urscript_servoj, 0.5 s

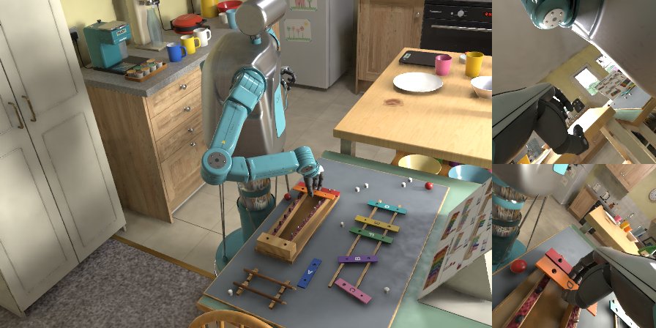R joints -31 62 16 128 86 -60 -52, 279 -306 69, 0 0 -100, 36 93 0, 21, tips 15 28 124, 21 64 125, 4 65 125. L joints -58 5 54 127 139 -76 -98, 159 321 182, 59 -49 -64, -49 41 -76, 19, tips 16 -23 106, 17 -71 108, 7 -44 74. Torso joints 327. Base. Camera 368 -1693 1098, -19 82 -54, 98 17 -9
servoj([-0.5497, 1.0751, 0.2802, 2.2368, 1.4926, -1.0455, -0.9027]) # right
rq_move(198) # right
set_thumb([0.015, 0.028, 0.124]) # right
set_index([0.021, 0.064, 0.125]) # right
set_middle([0.004, 0.065, 0.125]) # right
servoj([-1.0205, 0.0866, 0.9506, 2.2211, 2.4193, -1.3317, -1.7026]) # left
rq_move(204) # left
set_thumb([0.016, -0.023, 0.106]) # left
set_index([0.017, -0.071, 0.108]) # left
set_middle([0.007, -0.044, 0.074]) # left
set_torso([0.327])
set_base([0.000, 0.000, 0.0000])

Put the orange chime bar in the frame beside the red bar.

servoj([-0.5396, 1.0690, 0.2512, 2.2211, 1.4813, -1.0322, -0.9169]) # right
rq_move(237) # right
set_thumb([0.015, 0.040, 0.121]) # right
set_index([0.020, 0.056, 0.123]) # right
set_middle([0.004, 0.060, 0.123]) # right
rq_move(203) # left
set_base([0.000, 0.000, -0.0001])
